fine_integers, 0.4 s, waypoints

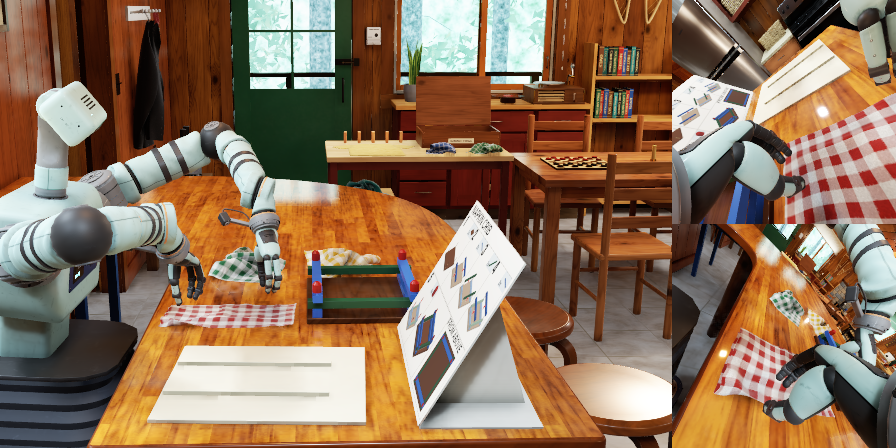R 348 -82 1067, -3 2 -100, 43 90 1, 29, tips 13 19 104, 18 60 105, 4 60 105. L 501 0 1067, -4 -2 -100, -44 90 0, 29, tips 13 -19 104, 18 -60 106, 3 -60 105. Base. Camera 695 -1695 1626, -3 97 -24, 100 3 0
34796,-8166,106728,-6897,-30284,-259,2852,1254,1851,10436,1780,5955,10525,360,5971,10542,50148,-6,106663,7005,-30205,173,2880,1299,-1857,10449,1756,-6016,10561,317,-5976,10539,0,0,0

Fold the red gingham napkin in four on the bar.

36364,-8356,107002,-9669,-29364,-281,2834,1251,1863,10436,1751,5971,10530,348,5985,10550,48612,2337,106906,9819,-29243,227,2909,1305,-1867,10450,1779,-6055,10534,323,-6013,10499,17,-16,-1
